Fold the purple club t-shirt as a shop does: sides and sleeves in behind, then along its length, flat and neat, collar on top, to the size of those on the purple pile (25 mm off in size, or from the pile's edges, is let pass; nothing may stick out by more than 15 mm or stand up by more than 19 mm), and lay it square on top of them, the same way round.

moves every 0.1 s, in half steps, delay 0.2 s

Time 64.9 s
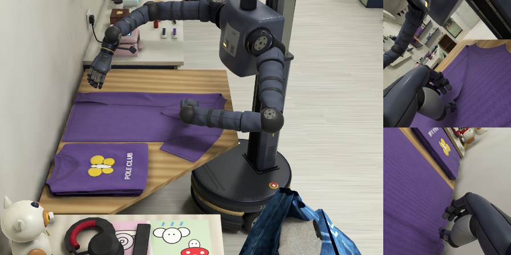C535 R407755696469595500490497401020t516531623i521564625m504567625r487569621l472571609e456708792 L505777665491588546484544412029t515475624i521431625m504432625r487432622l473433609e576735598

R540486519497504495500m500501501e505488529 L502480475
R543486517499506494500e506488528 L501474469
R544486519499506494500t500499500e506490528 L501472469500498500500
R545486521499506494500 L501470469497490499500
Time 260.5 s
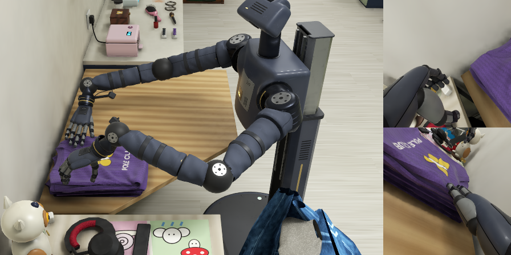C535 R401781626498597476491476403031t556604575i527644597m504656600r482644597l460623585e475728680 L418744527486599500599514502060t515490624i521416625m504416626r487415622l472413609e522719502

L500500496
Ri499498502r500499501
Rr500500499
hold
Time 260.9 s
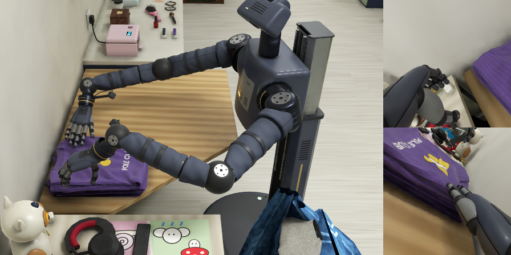C535 R400781626498597476491475403031t556604575i527643597m504656600r482644599l460623585e475728680 L418744526486599500599514502060t515490624i521416625m504416626r487415622l472413609e523719501

Ri500499501
hold
Rr500503496
Ri500500501r500503495 Lt505498501i501496500
Rr500503495 Lt530482499i502484498m500489501r500495500
Ri500499501r500503494 Lt551458486i503463490m500466499r499485500l497493498
Ri500500499r500503495 Lt548437468i504455480m500448488r497465493l493481492
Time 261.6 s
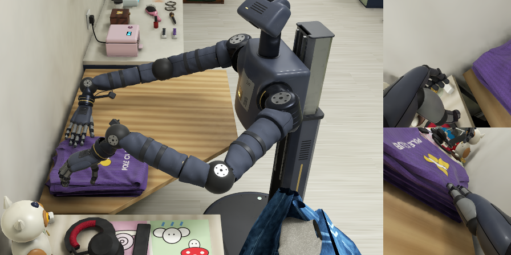C535 R400781626498597476491475403031t556604575i527644597m504656600r482644599l460623585e475728680 L418744526486599500599514502060t525486626i522410625m504413626r487414622l472413609e523719501

Ri500500499r500503494 Lt518430456i504461475m501449478r496449479l491474485
Ri500499501r500504492 Lt488445462i503479483m501467479r496460478l492476483
Ri500498502r499505491 Lt486472480i502490490m501487489l495483484
Rr500502496 Lt491491495m500495494r499493493
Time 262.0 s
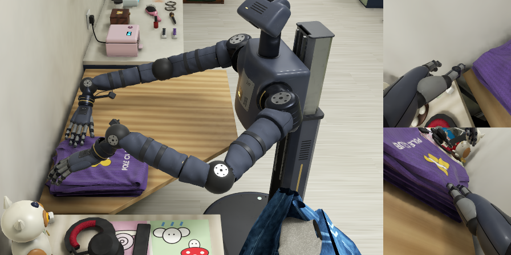C535 R400781626498597476491476403031t556604575i527644596m504656600r482647595l460623585e475728680 L418744526486599500599514502037t569408581i526360600m504352607r483362605l463386595e523719501

Ri500498502r500498503 Lt494497500m500498497
Rr500498504 Lt494497499
Rr500497505 L500502500
R500496500r500497504 L500504500500504500500r500499499
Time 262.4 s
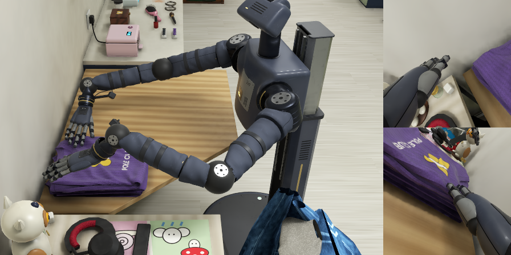C535 R400781626498597476491476403031t556604575i527643597m504656600r482648593l460623585e475728680 L418744526486599500599514502031t557397575i527356597m505347602r482355598l461377585e523719501

R500490500 L502506499500506500500
R500486500 L502508499498508501500r500499499
R500484500i500500501 L502508499498510501500r500499499
R502484499e494490511 L504510498498512501500
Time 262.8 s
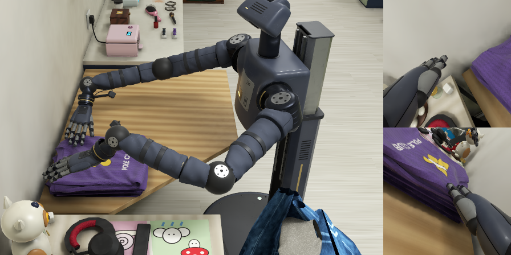C535 R400779626498597476491476403030t556604575i527642597m504656600r482645597l460623585e475728681 L418746525486599500599514498029t555396574i527356597m505347602r482354596l460377585e523719501

R502484499i500501499 L503510496498514501500
R503486496 L504512498498514501500
R503488496 L501514497498514501500
R503490492502502499500 L501516497498516501500
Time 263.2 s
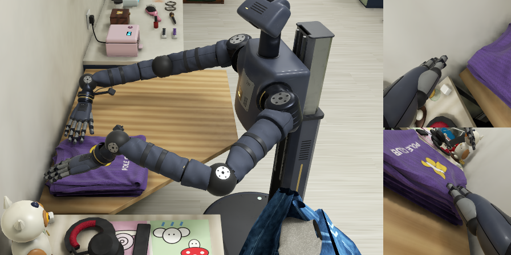C535 R401776626498597476491476403031t556604575i527643597m504656600r482645597l460623585e475726683 L419748525485599500598514488029t555396574i527356597m505347602r482353596l460377585e525720500

R506492489 L503518496498518501500
R509492482502504499500 L503518496496518502500
R510492480503504501500 L501520497496518502500
R511492475503504501500 L501522497497520499500e500500500
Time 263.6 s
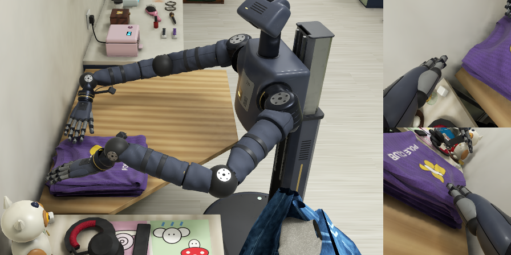C535 R402774623498597477489477403031t556604575i527644597m504656600r482645597l460623585e475726685 L419752524484599500596515475029t555396574i527356597m505347602r482353596l460377585e525722500

R513494472502504499500 L501522497497520499500
R514496469502504499500 L502522495496520502500
R512496470504502498500 L500524496496520502500
R511496473502502499500 L500524496498520501500
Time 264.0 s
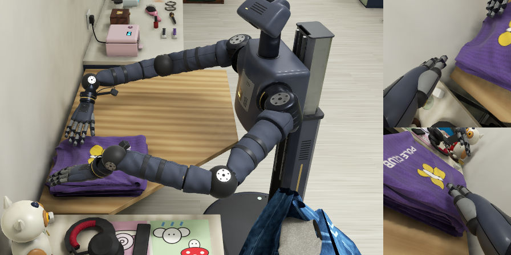C535 R404773617497598479486479403031t556604575i527644597m504656600r482645597l460623585e476727687 L419757524484599499591514460029t555396574i527356597m505347602r482353596l461377585e525723500

R511496473503504501500 L498524496501520502500
R512502474 L496524495502520504500
R511504473502502499500 L493524494502520504500
R510508473502504499500 L491526491502520504500
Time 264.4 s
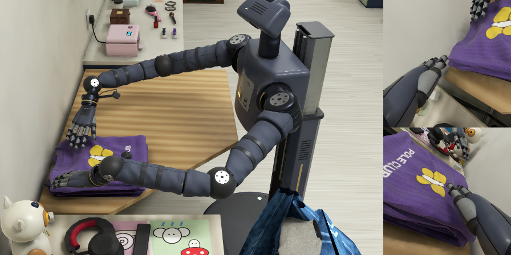C535 R407772611497598482484481403031t556604575i527644597m504656600r482645597l460623585e476727686 L418762523483598502583516447029t555396574i527356597m505347602r482353596l461377585e524725502

R508510474 L489526492502520504500
R507512481500502500500 L488524493501518502500
R504512489500502500500 L489524494501518502500
R502512495 L491522495502516504500
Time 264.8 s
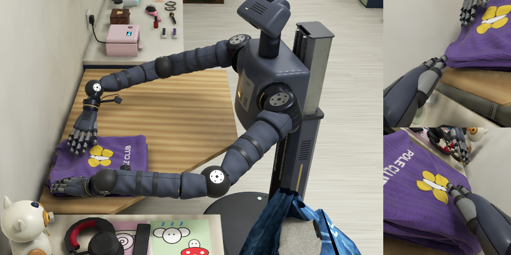C535 R409774606497598483482482403031t556604575i527644597m504656600r482645597l460623585e476728684 L416768521481598506574518435029t555396574i527356597m505347602r482353596l461377585e519727507

R500514496 L495524498504514503500
R501516497e500500496 L497522499503512501500
R501518497 L499522503500508500500
R500516500 L501520506
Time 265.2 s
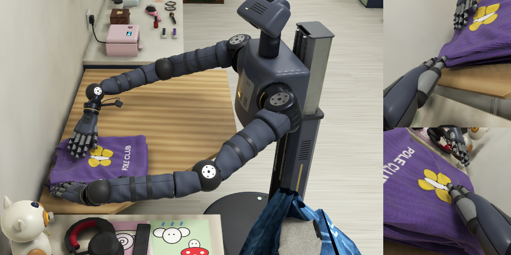C535 R409778605497598483482483403031t556604575i527644597m504656600r482645597l460623585e476729683 L415773521480598510566521428029t555396574i527356597m505347602r482353596l461377585e514726514

R500516500 L502520508
R500514500 L501518506
R500512500 L501516506
hold
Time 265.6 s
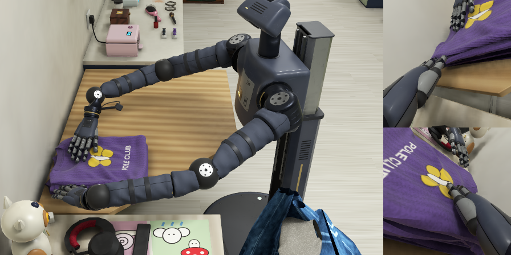C535 R409781605497598483482482403031t556604575i527644596m504656600r482645597l460623585e476731682 L415777522480598510565521427029t555396574i527356597m505347602r482353596l461377585e513728515

L501502502
Ri500499501
Rm500499500
hold
Ri500499501m500499500 L500500500
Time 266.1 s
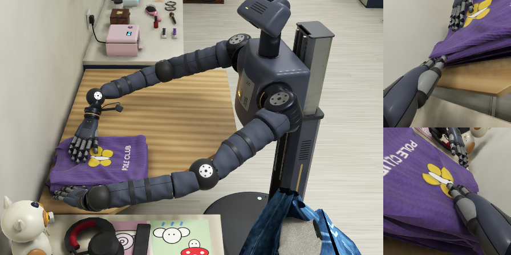C535 R409782605497598482482482403031t556604575i527644596m504656600r482645597l460623585e476731681 L415778523480598510565520427029t555396574i527356597m505347602r482353596l460377585e514729516

Rm500500498 L498502501
Ri500499501m500500498 L499504503
Rm500500498 L500506504
Rm500501497 L501508502
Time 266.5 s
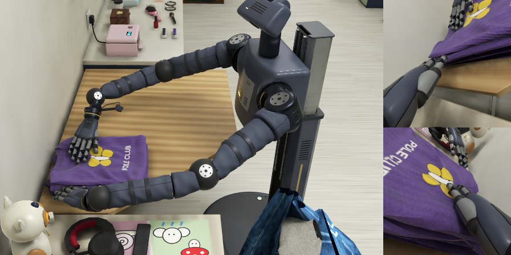C535 R409782605497598482482482403030t556604575i527643597m504654602r482645597l460623585e476731681 L415779523480598510565521427029t555396574i527356597m505347602r482353596l460377585e513729516

Rm500502495 L499508503
Rm500503494 L499508503
Rm500503494 L500508504
Rm500499500 L500508504
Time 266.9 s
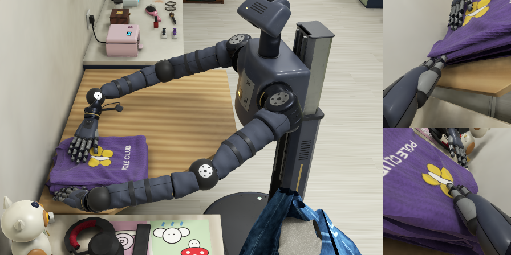C535 R409782605497598482482482403031t556604575i527643596m504655600r482645597l460623585e476731681 L415780523480598510565521427029t555396574i527356597m505347602r482353596l461377585e513729517

Ri500499502m500498504 L500508504
Rm500497505 L500506504
Rm500497504 L501506506
Ri499499502m500498502 L501506511
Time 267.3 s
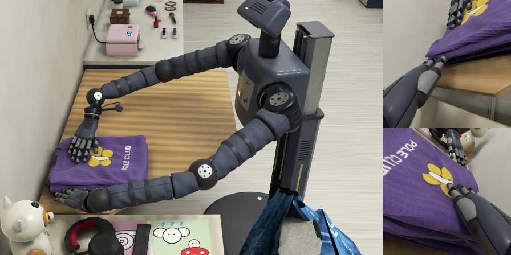C535 R409782605497598483482482403031t556604575i527644596m505655599r482645597l460623585e476731681 L415782524480598510565521427029t555396574i527356597m505347602r482353596l460377585e513730517

Rm500499502 L501506511
Ri499499501 L500504509
L501502511
Ri500499500m500499502 L499502512
